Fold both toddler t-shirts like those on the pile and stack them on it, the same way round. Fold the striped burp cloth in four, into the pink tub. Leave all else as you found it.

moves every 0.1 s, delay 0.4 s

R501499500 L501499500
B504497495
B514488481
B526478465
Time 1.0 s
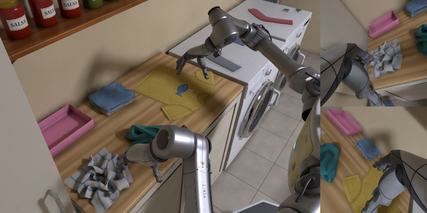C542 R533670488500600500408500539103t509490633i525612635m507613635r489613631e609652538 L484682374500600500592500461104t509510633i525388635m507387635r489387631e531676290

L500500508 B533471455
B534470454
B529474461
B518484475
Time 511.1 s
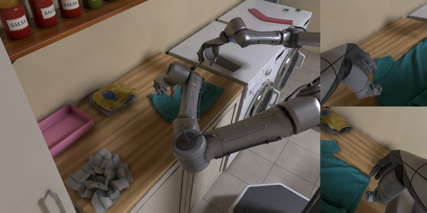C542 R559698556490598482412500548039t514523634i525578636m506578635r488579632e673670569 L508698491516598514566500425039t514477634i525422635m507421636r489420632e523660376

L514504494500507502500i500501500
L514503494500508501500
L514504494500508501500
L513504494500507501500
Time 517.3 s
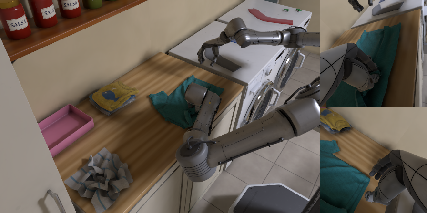C542 R559698556490598482413500548039t514523634i525578636m506578635r488579632e673670569 L541724490510599504505504400000t519452631i526439635m506439634r489442632e527670375

L498490501499495499500t503472485m499512495
L497487501499494499500t503472485i495521491
L496487500499494498500t503472485
L497487501499494498500t503471485i497523490r500501500
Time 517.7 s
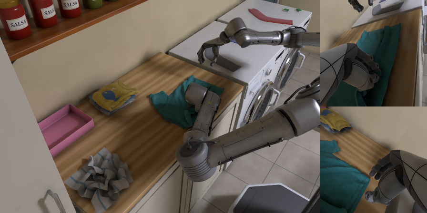C542 R559698556490598482413500548039t514523634i525578636m506578635r488579632e673670569 L541724490510599504506504400000t519451631i528441635m507439635r489444631e527670375

L497488501499494499500t503471484m499512494
L499492501t503470484
L500497500499499500500t503470483i502525489r500501500
Lt503470483
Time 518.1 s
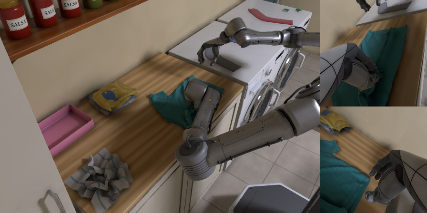C542 R559698556490598482413500548039t514523634i525578636m506578635r488579632e673670569 L540719491512599504514502401000t518452632i522438636m507439635r489444631e526669376

Lt503470484
Lt503470484
Lt503470484
L499498500500498500500t503471483m500512494
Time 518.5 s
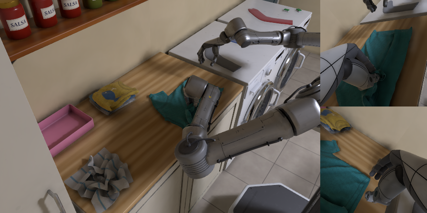C542 R559698556490598482413500548039t514523634i525578636m506578635r488579632e673670569 L539716491513599503520500402000t518452632i519437636m506440635r489445631e526668377

L495496503499493499500t503471483
L493495504497489499500t503471483
L492495505497488499500t503471483
L493496505498489499500t503471483
L493497505498489499500t503470483
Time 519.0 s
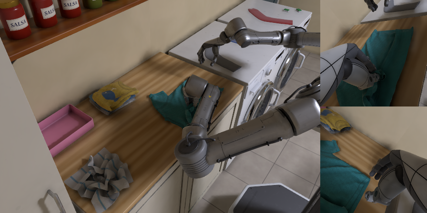C542 R559698555490598482413500548039t514523634i525578636m506578635r488579632e673670569 L538716492514599503522500402000t518451632i521437636m507440635r489446631e526668377

L492498504497488500500t503470483
L492498505497488500500t503470483
L493499505496488499500t503470483
L492501504495488497500t503470483
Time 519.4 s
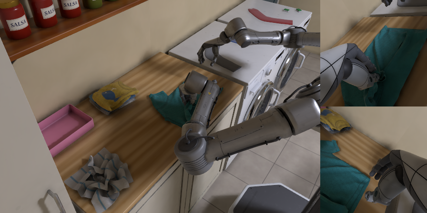C542 R559698556490598482413500548039t514523634i525578636m506578635r488579632e673670569 L534714494516599502538495408000t518451632i521437636m507440635r489446631e526669380

L492503504495487495500t503470483
L492505504495487495500t503470483
L492507504494487496500t503470483
L491509504494487496500t503470483
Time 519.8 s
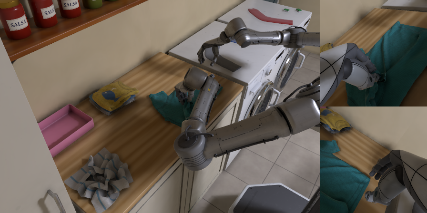C542 R559698556490598482413500548039t514523634i525578636m506578635r488579632e673670569 L531714496518598499554490417000t518451632i521437636m507440635r489446631e526671385

L492510504494487495500t503470483e501501517
L492511504494486495500t503470483e501501517
L494509503496489497500t503470483
L498505500498495499500t503470483
